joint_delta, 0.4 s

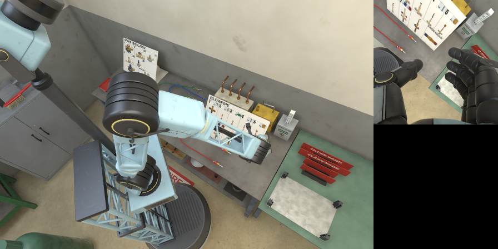R joints 34 15 17 129 44 35 -38, 590 -38 412, 29 40 -87, 94 -29 17, 49, tips 0 -39 175, 30 33 178, 0 33 178, -30 33 178. Torso joints 684. Base. Camera 278 -404 1344, 6 55 -84, 94 -32 -15

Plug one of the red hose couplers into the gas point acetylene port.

R346527480416294537691501t500501500i500502500m500502500r500502500 B500500500
